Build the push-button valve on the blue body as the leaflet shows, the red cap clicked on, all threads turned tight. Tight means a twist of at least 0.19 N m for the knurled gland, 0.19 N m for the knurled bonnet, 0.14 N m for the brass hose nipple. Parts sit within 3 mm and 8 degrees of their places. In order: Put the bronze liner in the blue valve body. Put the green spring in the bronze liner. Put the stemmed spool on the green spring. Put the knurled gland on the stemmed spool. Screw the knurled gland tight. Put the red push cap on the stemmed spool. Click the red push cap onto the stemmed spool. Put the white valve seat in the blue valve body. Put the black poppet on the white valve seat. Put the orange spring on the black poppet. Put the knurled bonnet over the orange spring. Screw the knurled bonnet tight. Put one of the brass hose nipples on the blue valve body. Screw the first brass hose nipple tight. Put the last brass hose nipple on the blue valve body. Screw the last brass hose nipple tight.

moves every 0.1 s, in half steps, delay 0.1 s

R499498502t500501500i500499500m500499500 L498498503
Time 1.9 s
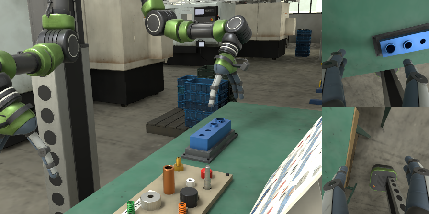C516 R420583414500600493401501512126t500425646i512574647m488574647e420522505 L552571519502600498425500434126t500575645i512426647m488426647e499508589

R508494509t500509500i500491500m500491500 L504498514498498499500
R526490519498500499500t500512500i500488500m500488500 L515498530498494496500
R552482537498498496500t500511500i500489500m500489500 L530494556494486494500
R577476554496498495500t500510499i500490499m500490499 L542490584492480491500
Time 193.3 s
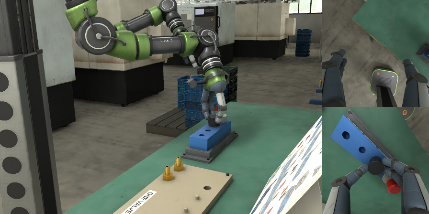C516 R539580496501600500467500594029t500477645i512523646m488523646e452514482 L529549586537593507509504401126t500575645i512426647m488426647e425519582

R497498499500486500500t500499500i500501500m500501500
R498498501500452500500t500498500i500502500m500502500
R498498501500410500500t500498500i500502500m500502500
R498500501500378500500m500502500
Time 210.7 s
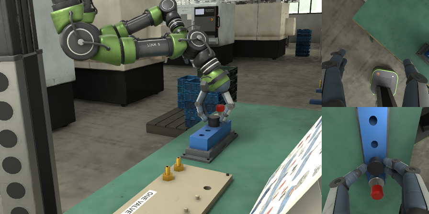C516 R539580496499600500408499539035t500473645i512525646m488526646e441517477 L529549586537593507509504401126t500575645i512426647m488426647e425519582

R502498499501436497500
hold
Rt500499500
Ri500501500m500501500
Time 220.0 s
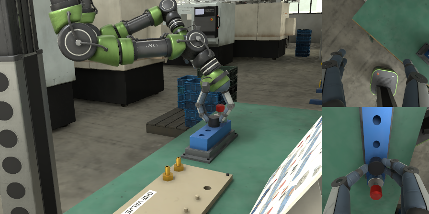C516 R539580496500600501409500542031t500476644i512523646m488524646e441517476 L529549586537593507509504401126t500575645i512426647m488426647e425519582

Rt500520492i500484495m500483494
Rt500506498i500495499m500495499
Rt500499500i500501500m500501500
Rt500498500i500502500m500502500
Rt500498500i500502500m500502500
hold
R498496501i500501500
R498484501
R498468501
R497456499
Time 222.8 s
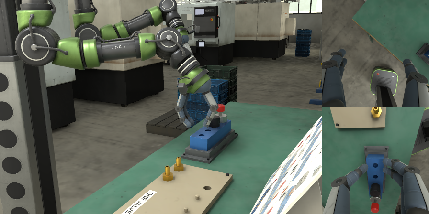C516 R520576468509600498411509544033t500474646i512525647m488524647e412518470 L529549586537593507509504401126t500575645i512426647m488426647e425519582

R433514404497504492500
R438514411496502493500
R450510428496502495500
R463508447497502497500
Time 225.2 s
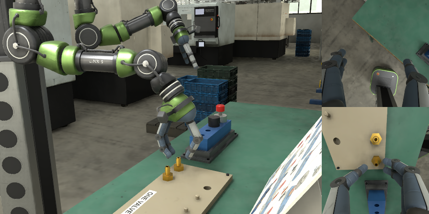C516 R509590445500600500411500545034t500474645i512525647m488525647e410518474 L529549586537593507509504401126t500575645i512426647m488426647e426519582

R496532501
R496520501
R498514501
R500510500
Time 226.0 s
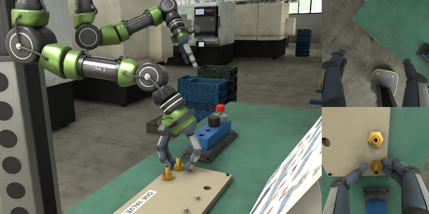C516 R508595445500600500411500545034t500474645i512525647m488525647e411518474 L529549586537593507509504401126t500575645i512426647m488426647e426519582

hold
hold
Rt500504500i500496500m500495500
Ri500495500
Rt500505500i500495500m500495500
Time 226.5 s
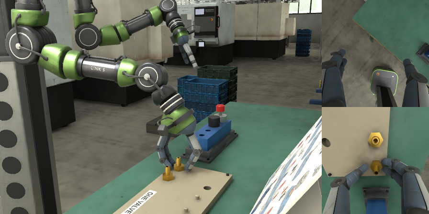C516 R508595445500600500411500545029t500476645i512522647m488522647e411518474 L529549586537593507509504401126t500575645i512426647m488426647e425519582

Rt500505500i500495500m500494500
Rt500505500i500495500m500495500
Rt500505500i500495500m500494500
Rt500499500i500495500m500499500
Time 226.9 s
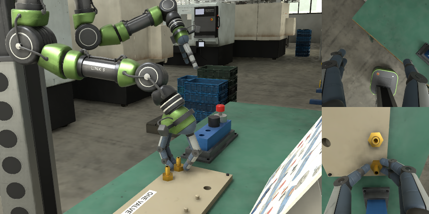C516 R508595445500600500411500545021t500480646i512518647m488518647e411518474 L529549586537593507509504401126t500575645i512426647m488426647e425519582

Rt500503499i500498499m500497499
Rt500507497i500495498m500494497
Rt500512496i500493497m500491497
R498496501t500510497i500494498m500493498
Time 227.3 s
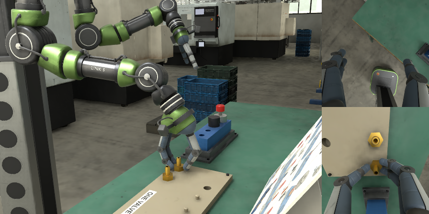C516 R508595445500600500411500545019t500481645i512517647m488516647e411518474 L529549586537593507509504401126t500575645i512426647m488426647e425519582

R498486501m500493498
R498474501t500509497i500493498
R501456504500494500500i500493497m500492497
R506440513500488500500
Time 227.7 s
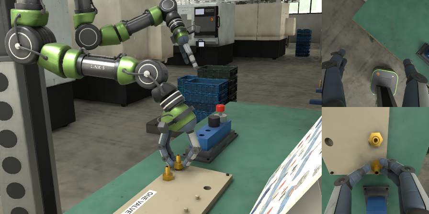C516 R508592445500600500410500544019t500481645i512517647m488517647e410518474 L529549586537593507509504401126t500575645i512426647m488426647e425519582

R520426533500480500500t500510497i500492497m500491497
R531420555500474500500
R546430577500472500500
R554444589500470500500
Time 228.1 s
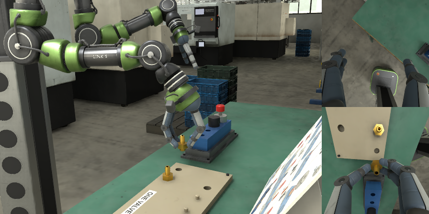C516 R513579453500600499405500531018t500481645i512517646m488517647e411518473 L529549586537593507509504401126t500575645i512426647m488426647e425519582

R558464596501470502500
R555480593503472501500
R546494579502478499500
R534500562502482499500
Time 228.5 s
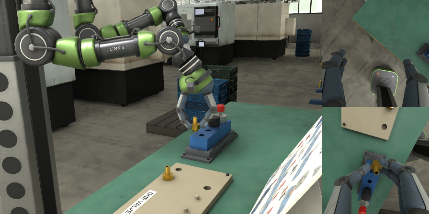C516 R524575470500600499401500515018t500481645i512517646m488517647e420519471 L529549586537593507509504401126t500575645i512426647m488426647e426519582

R523506543502488499500
R514508529502490499500
R508512516
R503512508
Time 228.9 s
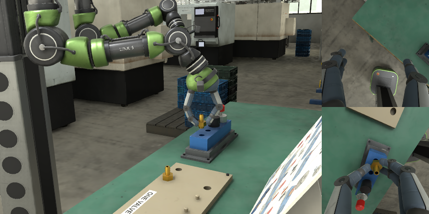C516 R527576476500600500400500509018t500481645i512517646m488517647e423519471 L529549586537593507509504401126t500575645i512426647m488426647e425519582

R501510502
R500506500
hold
hold
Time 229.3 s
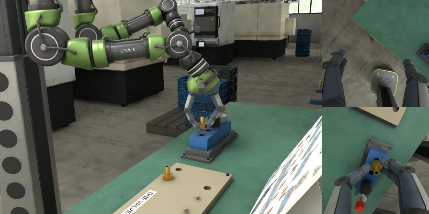C516 R528578476500600500400500508018t500481645i512517646m488517647e424519471 L529549586537593507509504401126t500575645i512426647m488426647e425519582

R496500499
hold
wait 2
R497502499500498500500
R497508499501498502500
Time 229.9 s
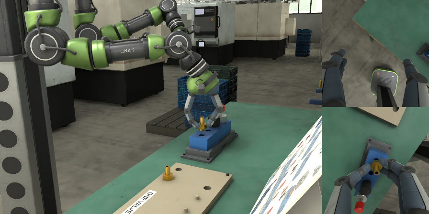C516 R527578476500600500400500508018t500481645i512517646m488517647e423519471 L529549586537593507509504401126t500575645i512426647m488426647e425519582

R497512499
R497512499
R497512499
R497512499
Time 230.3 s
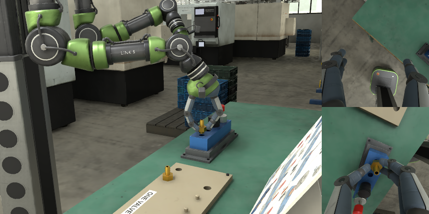C516 R527580476499600500400499507018t500481645i512517646m488517647e424519471 L529549586537593507509504401126t500575645i512426647m488426647e425519582

R498512501
R498510501
R498506501
hold
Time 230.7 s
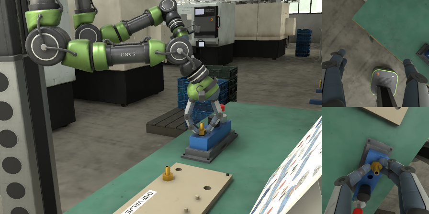C516 R527582476499600500400499507018t500481645i512517646m488517647e424519471 L529549586537593507509504401126t500575645i512426647m488426647e425519582

hold
R497500499500512500500
R497500499500524500500
R497500499497534499500
R497500499497538499500
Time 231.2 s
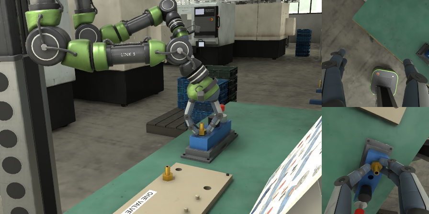C516 R527582476499600501401499516018t500481645i512517646m488517647e424519471 L529549586537593507509504401126t500575645i512426647m488426647e425519582

R497500499497538499500
R497500499499544498500
R495502498500572500500
R495502498500602500500
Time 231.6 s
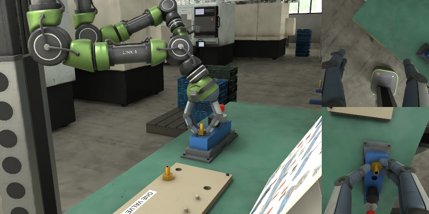C516 R527582476500600500408500540018t500481645i512517646m488516647e426519471 L529549586537593507509504401126t500575645i512426647m488426647e425519582

R497500497500626500500
R495500498498634501500
R495500498498636501500
R495500498498636501500
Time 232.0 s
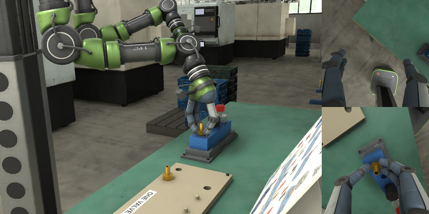C516 R527583476500600500459500591018t500481645i512516646m488516647e437518474 L529549586537593507509504401126t500575645i512426647m488426647e425519582

R496500499498636501500
R496500499498628501500
R495500498498590501500
hold
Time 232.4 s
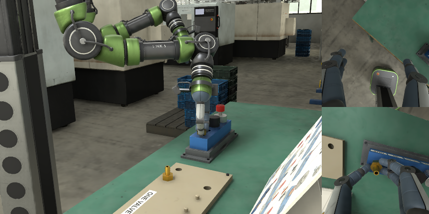C516 R526583476500600500529500596018t500481645i512516646m488516647e447516476 L529549586537593507509504401126t500575645i512426647m488426647e425519582

hold
hold
hold
R497502499500496500500t500507497i500494498m500493497
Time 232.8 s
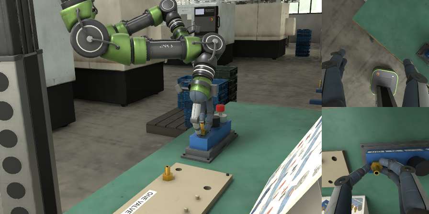C516 R526583476500600499548501588018t500482645i512517646m488517647e450515476 L529549586537593507509504401126t500575645i512426647m488426647e425519582

R497502499500486500500t500502499i500498499m500498499
R499502498500450500500t500499500i500501500m500501500
R499502498503410501500t500498500i500502500m500502500
R499502498501380502500t500496500i500503500m500503500
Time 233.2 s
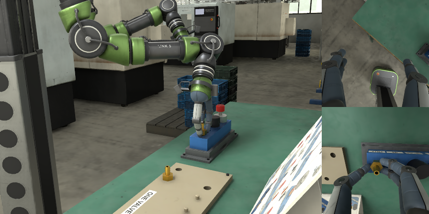C516 R527583476500600500526500597021t500481645i512519647m488518647e447516476 L529549586537593507509504401126t500575645i512426647m488426647e425519582

R499500498500370500500t500495500i500503500m500504500
R499498498499368498500i500503500m500506500
R500498500499368498500
R500498500499368498500m500502500
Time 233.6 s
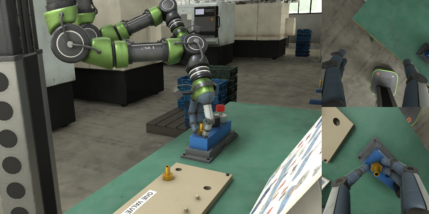C516 R527583476499600500451499587030t500476645i512523647m488524647e434519473 L529549586537593507509504401126t500575645i512426647m488426647e425519582

R501498502501368497500
R501498502501372497500m500499500
R503496501501380497500
R502496499501414496500
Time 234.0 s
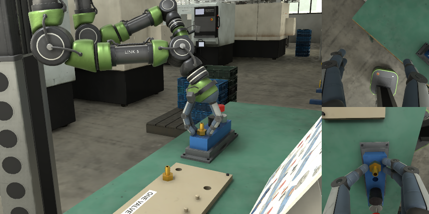C516 R527583476498600500404498527031t500476645i512523647m488524647e425519471 L529549586537593507509504401126t500575645i512426647m488426647e425519582

R504496499501454496500
R499498498
hold
hold
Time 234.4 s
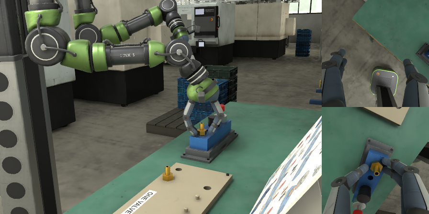C516 R527583476500600500400500508031t500476645i512523647m488524647e424519471 L529549586537593507509504401126t500575645i512426647m488426647e425519582

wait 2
Rt500504500i500495500m500495500
hold
R496500501500504500500i500495500m500495500
R496500501500512500500t500500501i500499500m500499500
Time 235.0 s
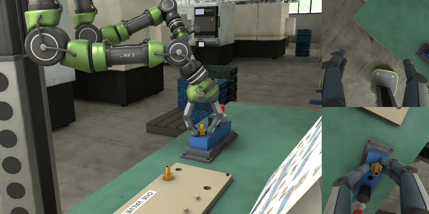C516 R527583476500600500400500508023t500479645i512519647m488519647e424519471 L529549586537593507509504401126t500575645i512426647m488426647e425519582

R496500499500544500500t500508498i500493498m500493498
R497498499500580500500t500519493i500486495m500486495
R497498499500608500500t500525488i500481492m500481492
R497498499497622499500t500518492i500489496m500486495
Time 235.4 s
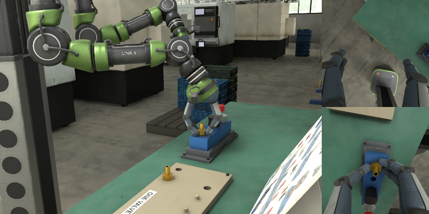C516 R527583476499600500411499545016t500482645i512514645m488517646e426519471 L529549586537593507509504401126t500575645i512426647m488426647e425519582

R497496499497628499500t500517493
R497496499497630499500t500515494i500491497
R497496499497630499500t500514495i500492497m500487496
R497496499497630499500t500513496i500493498m500488496
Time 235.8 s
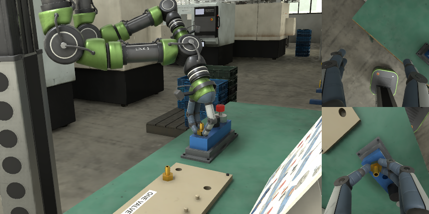C516 R526583476500600500469500595016t500482644i512514645m488517646e437518474 L529549586537593507509504401126t500575645i512426647m488426647e425519582

R497496499498630501500t500512496m500489496
R497496499500626500500t500511496i500494498
R497496497500594500500t500509497i500495498m500492497
Rt500507498i500496499m500493498
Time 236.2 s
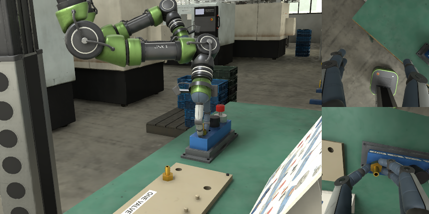C516 R526583476500600500535500594017t500482645i512515646m488517646e447516476 L529549586537593507509504401126t500575645i512426647m488426647e425519582

Rt500506498
R497498499500504500500t500505498
Rt500504499i500496499m500493498
Rt500503499
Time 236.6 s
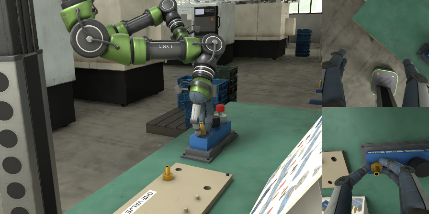C516 R526583476500600499548501588018t500483645i512516646m488519647e450515476 L529549586537593507509504401126t500575645i512426647m488426647e425519582

Ri500497499m500494498
R499498498503496501500t500501499i500499499m500498499
R499500498502490499500t500499500i500501500m500501500
R499500498502458499500t500498500i500502500m500502500
R499500498502418499500t500497500i500503500m500503500
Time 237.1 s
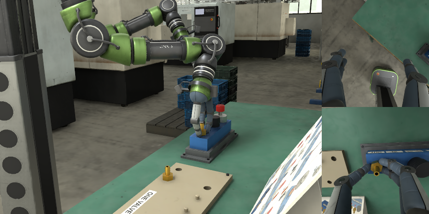C516 R526583476500600500541500591021t500481645i512517646m488520647e449515476 L529549586537593507509504401126t500575645i512426647m488426647e425519582

R499500498500386500500t500496500i500504500m500504500
R500498500500374500500
R500498500500372500500
R500498500500370500500t500499500i500502500
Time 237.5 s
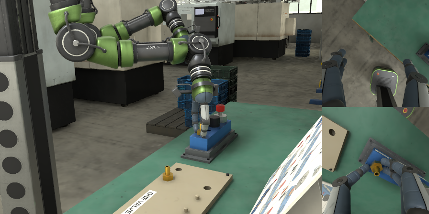C516 R527583476499600500481500598028t500477645i512521646m488523647e441517475 L529549586537593507509504401126t500575645i512426647m488426647e425519582

R498500501500370500500t500499500i500502500
R498500501499372498500t500499500
R498500501501376497500
R500498500501380497500t500499500i500501500
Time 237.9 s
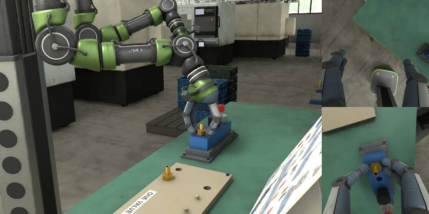C516 R527583476499600499412499548030t500476645i512523646m488524647e427519471 L529549586537593507509504401126t500575645i512426647m488426647e425519582

R502498499501406497500
R502496499501446497500
hold
hold
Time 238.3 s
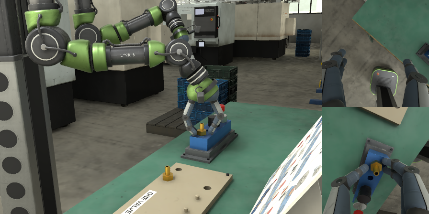C516 R527583476500600500400500508031t500476645i512523646m488524647e424519471 L529549586537593507509504401126t500575645i512426647m488426647e425519582

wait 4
R496500499
hold
hold
hold
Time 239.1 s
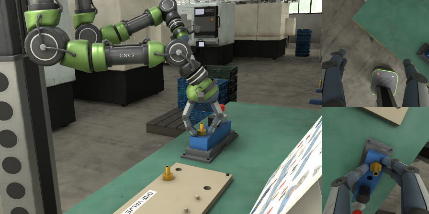C516 R527583476500600500400500508031t500476645i512523646m488524647e423519471 L529549586537593507509504401126t500575645i512426647m488426647e425519582

Rt500504500i500495500m500494499
R500498500
R500498500500502500500m500495500
R500498500500512500500t500504500i500496500m500496500
R497500499500544500500t500506498i500495499m500495499
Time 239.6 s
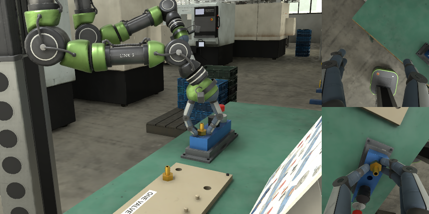C516 R527583476500600500400500509023t500479645i512519646m488519647e424519471 L529549586537593507509504401126t500575645i512426647m488426647e425519582

R497500499498580501500t500516493i500488495m500487495
R497500499497608499500t500525487i500481491m500480491
R499498498497622499500t500523489i500484493m500482492
R497496497499628498500t500523489m500481492
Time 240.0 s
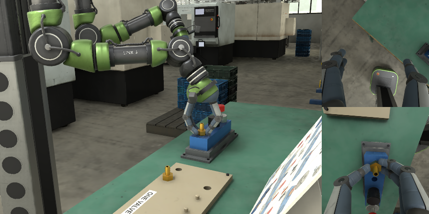C516 R527584476499600500415499553016t500483644i512515645m488517646e428519472 L529549586537593507509504401126t500575645i512426647m488426647e425519582

R497496497499630498500t500523489i500484494m500479492
R497496499497630499500
R497496499497630499500
R497496499498630501500
